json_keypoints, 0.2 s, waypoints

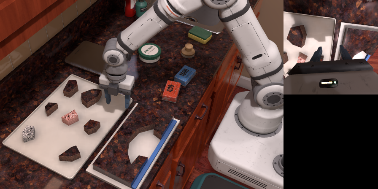R 516 200 77, -1 1 -100, -98 -21 1, 59. Camera 41 919 996, 33 -62 -71, -87 -49 2
{"arm": {"points": [517.9, 199.0, 196.5, 554.6, 208.5, 76.1, 477.6, 192.0, 77.0]}}

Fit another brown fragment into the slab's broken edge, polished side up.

{"arm": {"points": [580.4, 193.8, 196.3, 617.9, 204.4, 76.1, 541.2, 186.5, 76.4]}}
